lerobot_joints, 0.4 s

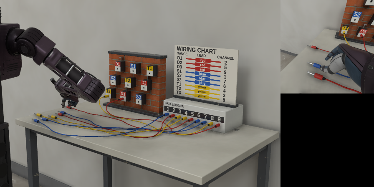R joints 28 46 -62 120 4 -60 108, 457 -76 51, 21 53 -82, 93 -37 0, 11, tips 13 22 105, 13 56 105, 5 36 63, -9 34 55, -18 33 50. Torso joints 719. Base. Camera -1294 -1157 561, 91 35 -22, 36 -93 0
{"j1.pos": 27.7, "j2.pos": 45.8, "j3.pos": -62.5, "j4.pos": 120.0, "j5.pos": 4.3, "j6.pos": -60.1, "j7.pos": 108.4, "grip.pos": 14, "thumb_x.pos": 12.7, "thumb_y.pos": 22.2, "thumb_z.pos": 104.8, "index_x.pos": 12.6, "index_y.pos": 56.2, "index_z.pos": 105.3, "middle_x.pos": 5.2, "middle_y.pos": 36.1, "middle_z.pos": 62.6, "ring_x.pos": -8.6, "ring_y.pos": 34.0, "ring_z.pos": 55.2, "little_x.pos": -18.2, "little_y.pos": 32.6, "little_z.pos": 50.1, "t1.pos": 718.8, "forward.pos": 0.0, "left.pos": 0.0, "turn_left.pos": 0.0}

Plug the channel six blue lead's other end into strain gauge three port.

{"j1.pos": 27.1, "j2.pos": 39.1, "j3.pos": -63.9, "j4.pos": 110.9, "j5.pos": 1.1, "j6.pos": -55.7, "j7.pos": 107.1, "grip.pos": 14, "thumb_x.pos": 12.7, "thumb_y.pos": 21.5, "thumb_z.pos": 104.9, "index_x.pos": 12.5, "index_y.pos": 56.2, "index_z.pos": 105.3, "middle_x.pos": 5.1, "middle_y.pos": 36.4, "middle_z.pos": 62.4, "ring_x.pos": -8.6, "ring_y.pos": 34.0, "ring_z.pos": 55.4, "little_x.pos": -18.0, "little_y.pos": 32.6, "little_z.pos": 50.1, "t1.pos": 718.8, "forward.pos": 0.1, "left.pos": 0.0, "turn_left.pos": 0.0}
